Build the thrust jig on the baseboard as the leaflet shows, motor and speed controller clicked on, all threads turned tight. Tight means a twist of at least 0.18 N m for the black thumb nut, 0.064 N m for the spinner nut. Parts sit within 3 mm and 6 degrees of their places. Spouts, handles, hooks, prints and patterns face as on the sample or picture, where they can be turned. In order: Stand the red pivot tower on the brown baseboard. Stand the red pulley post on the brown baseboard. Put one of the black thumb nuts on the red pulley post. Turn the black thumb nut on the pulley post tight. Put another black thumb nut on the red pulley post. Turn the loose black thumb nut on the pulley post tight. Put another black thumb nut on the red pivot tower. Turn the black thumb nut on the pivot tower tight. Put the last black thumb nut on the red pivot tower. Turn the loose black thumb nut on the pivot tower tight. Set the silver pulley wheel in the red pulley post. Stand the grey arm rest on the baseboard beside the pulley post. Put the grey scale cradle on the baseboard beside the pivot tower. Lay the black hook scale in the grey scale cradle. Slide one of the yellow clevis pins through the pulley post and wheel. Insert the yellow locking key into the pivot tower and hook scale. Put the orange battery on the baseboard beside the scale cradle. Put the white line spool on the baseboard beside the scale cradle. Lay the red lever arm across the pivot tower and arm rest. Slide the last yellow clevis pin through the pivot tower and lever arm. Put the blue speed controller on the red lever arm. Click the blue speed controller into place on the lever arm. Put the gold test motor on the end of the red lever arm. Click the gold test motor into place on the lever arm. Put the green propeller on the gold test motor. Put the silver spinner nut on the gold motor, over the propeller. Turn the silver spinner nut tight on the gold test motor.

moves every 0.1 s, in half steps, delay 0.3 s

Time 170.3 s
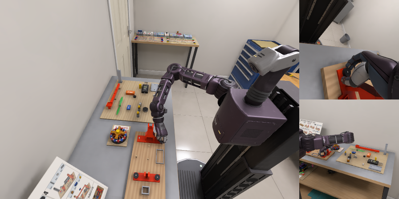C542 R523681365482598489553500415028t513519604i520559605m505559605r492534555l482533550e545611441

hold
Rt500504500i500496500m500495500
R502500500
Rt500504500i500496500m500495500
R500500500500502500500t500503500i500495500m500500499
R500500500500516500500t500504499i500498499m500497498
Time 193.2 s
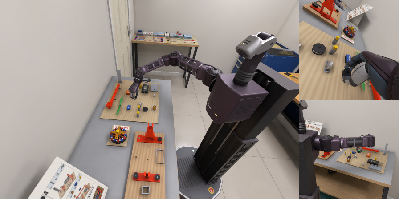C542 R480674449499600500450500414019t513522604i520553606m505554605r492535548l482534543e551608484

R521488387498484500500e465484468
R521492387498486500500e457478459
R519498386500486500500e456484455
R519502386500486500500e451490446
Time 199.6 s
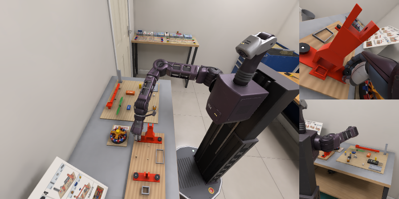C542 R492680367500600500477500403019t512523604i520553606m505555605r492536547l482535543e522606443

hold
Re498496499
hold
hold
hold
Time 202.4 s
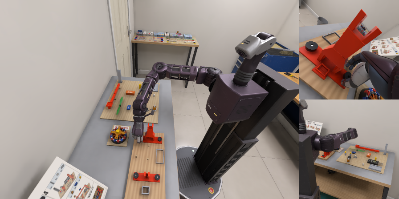C542 R495680365500600500498500400032t511516605i520560606m505560605r492533556l483533550e521610441

R456502505t499497500m500495499
R452502500m499492498
R470502481m500491498
R494500460i499493499m500496499
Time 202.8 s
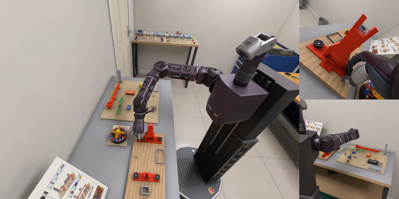C542 R494680370500600499498499400030t513521605i520561606m506567607r492533556l483533550e523610446

R518500465i499494499m500500501
R531498482i500499499e500480498
R538498495i500501500m500502500
R538498497t504504500
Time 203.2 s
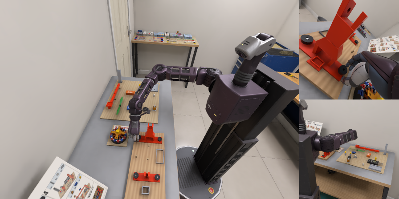C542 R489680365500600500498500400027t513519604i520560605m505558605r492533556l483533550e521613441

R533500516t505506500
R521500536t505507500
R495500536t501502500
R469500518
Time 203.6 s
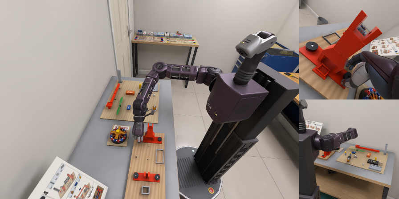C542 R495680365500600500498500400031t511516605i520560605m505560605r492533556l483533550e521610442

R453500503t499499500m500496500
R451502500t499499500m499492499
R470502481i499497500m499491499
R495500462i498493499m499497499
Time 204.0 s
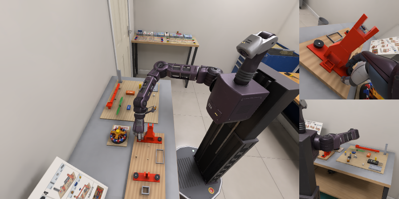C542 R494680370500600499498499400031t514520605i520560605m506567606r492533556l483533550e523610446

R520498464i499494499m500501500e492484477
R531498482i500499500e497480497
R537498493
R538498497t504504500
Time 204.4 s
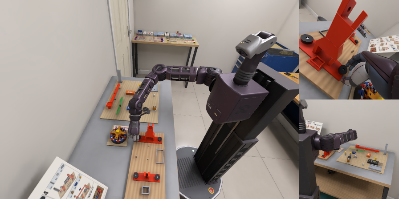C542 R489680366500600500497500400027t513519605i520560605m505558605r492533556l483533550e522613441

R533500516t505506500
R521500536t505507499
R495500536t501502500
R471498517
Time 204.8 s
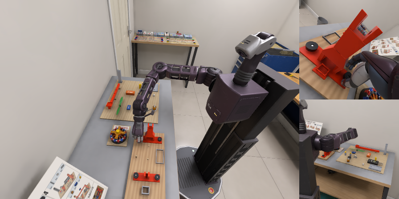C542 R495680365500600500498500400031t511516605i520559606m505560605r492533556l483533550e521610441

R454500505t499499500m499496499
R451502500m498492498
R468502481m499491498
R495502462i498493499m500497499
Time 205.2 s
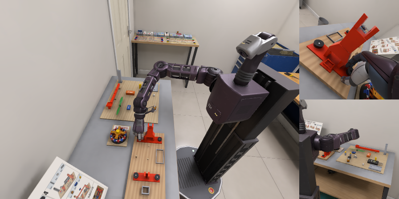C542 R494680370500600499498499400031t513520605i520560606m507567607r492533556l483533550e523610446

R518500465i499494499m500501500e492486475
R531498482i500499500e497480495
R537498493e502482510
R538498497
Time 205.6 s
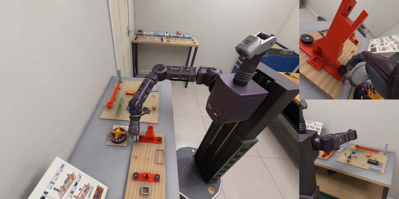C542 R489680366500600500497500400027t513519604i520559605m505558605r492533556l483533550e521613441

R535498516t505506500
R521500536t504507500
R495500536t501503500
R469500518t499500500
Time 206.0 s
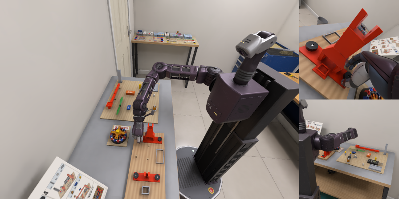C542 R495680365500600500497500400031t511516605i520559606m505560605r492533556l483533550e521610441

R454500505m500496500
R452502500m499492499
R470502481t500499500m499491499
R492500461i498493499m500496499e488496462
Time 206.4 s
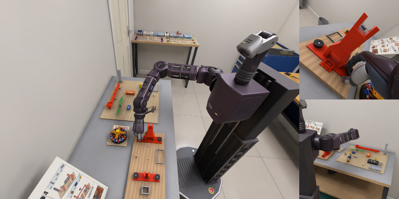C542 R494680370500600499498499400031t513520605i520560606m506567606r492533556l483533550e523610446

R505498462i499494499m501500500
Ri500499500m500502500
R505498495
Ri500501500
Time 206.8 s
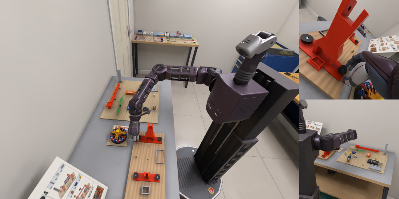C542 R489680365500600500497500400027t512519605i520559605m505558605r492533556l483533550e521613441

Rt501503499
R510500498t502504499
R520500499
R533498500t503505500
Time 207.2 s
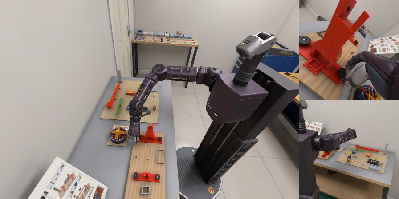C542 R489680364500600500497500400030t511517605i520559605m505560605r492533556l483533550e521612439

R538498497t505506500
R538498505t507507500
R530498528t507509499
R507500537t503506499
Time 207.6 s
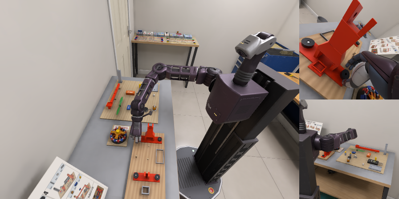C542 R492680365500600500497500400032t508515604i520559605m505560605r492533556l483533550e521611441

R480500528t499499500
R461500510
R450500504t498497501m499494499
R461502491m499491498
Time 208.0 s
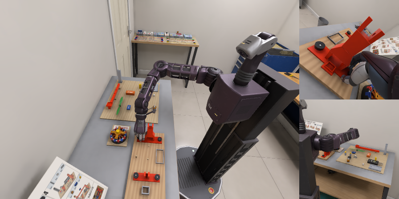C542 R496680369500600499498499400026t515523604i520559605m505563606r492533556l483533550e523609446

R482502469t499499500m500493498e488496462
R509502461i498493499m500499500e490492468
R526498473i499497500m500501501e495488487
R534498489i500499500m500502501
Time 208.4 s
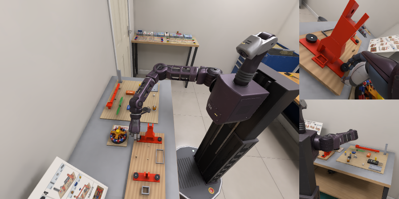C542 R489680369500600500498500400029t513519605i521563606m505559605r492533556l483533550e522613444

R538498495t503503500i501501500
R536498505t505505500
R530498528t506507500i500501500
R508500539
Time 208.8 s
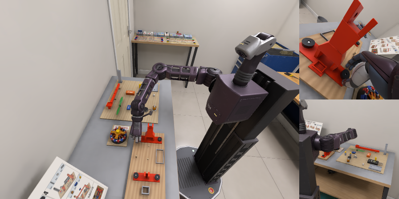C542 R492681365500600500497500400032t508515605i520559605m505559605r492533556l483533550e521611441

R482500525t500501500
R461500508t499499500
R449500502m499494499
R461502491t499499500m499491498
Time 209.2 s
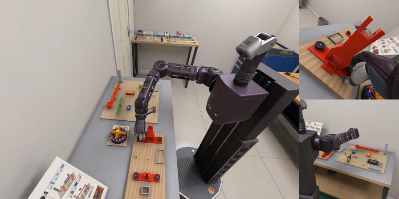C542 R496680369500600499498499400029t514520605i520560605m506564606r492533556l483533550e523609446

R482502469i499495499m499493498e488502462
R509502461i499493499m500499500e489492466
R526498473i500497500
R534498489i500500501m500502501
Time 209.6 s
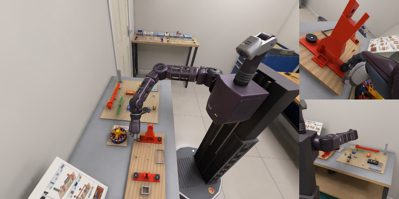C542 R489681369500600500498500400029t513519605i520563606m505559605r492533556l483533550e522613444

R538498495i500501500
R536498505t505505500m500501500
R530498528t506507500
R508500539t503505499
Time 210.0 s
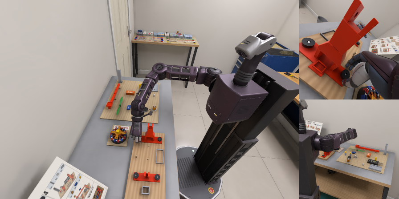C542 R492681365500600500497500400032t508514605i520559606m505559606r492533556l483533550e521611440

R482500527t500501499
R461500510
R449500502
R458502490t499499500m499491498e494506475
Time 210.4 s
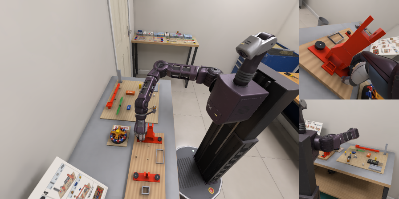C542 R496681369500600499498499400028t514521604i520560605m506563606r492533556l483533550e523609446

R482502469i498494500m499493498
R509500461i498493500m500498500
R526498473i500497500m500501501
R534498489i501500500
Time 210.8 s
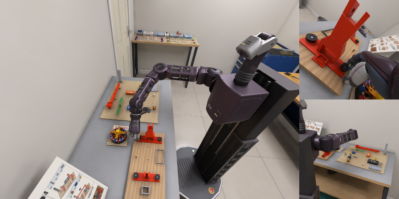C542 R488681369500600499498499400029t513520604i521563605m505559605r492533556l483533550e522612443

R538500495t503503500i500501500m500501500
R536498505t505505501i500501500
R528498528t506507501
R508498539t503505500
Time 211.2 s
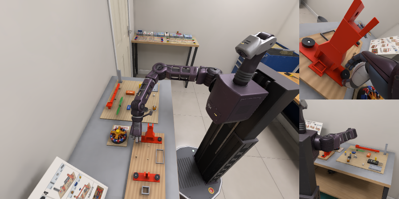C542 R492681365500600500497500400032t508514604i520559606m505559606r492533556l483533550e521610440

R482500527t500501500
R463500509
R449502502t499499500
R461502491m499491498
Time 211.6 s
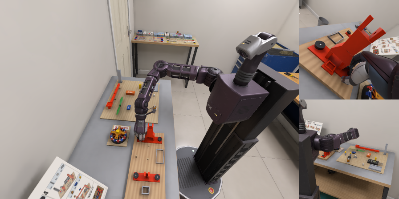C542 R496681369500600499498499400029t514520605i520559606m506564606r492533556l483533550e523609446

R480502470m500492498e488502462
R507500461i498493499m500498500e489490466
R526498471m500501500
R536498489i500499500
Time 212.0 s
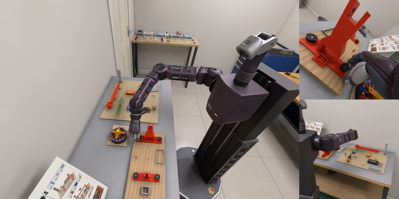C542 R489681369500600500498500400029t513520605i521564606m505559605r492533556l483533550e522613443

R538500495i500501500
R536498505t505505499m500501500
R530498528t506507499i500501500
R509498537
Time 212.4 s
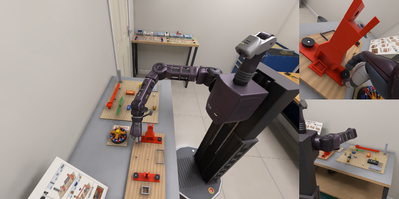C542 R492681365500600500497500400032t508514605i520559605m505559605r492533556l483533550e521610440

R482500527t500501500
R471500509t499499500
R476502502m499495499
Rm499491498
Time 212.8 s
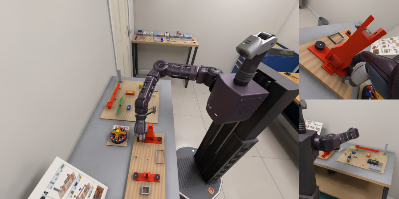C542 R496681369500600499498499400028t514521604i520560605m506563606r492533556l483533550e522609445

Rm499490498
Ri500497500m499490498
R495500503m499489498
R481500505m499488497
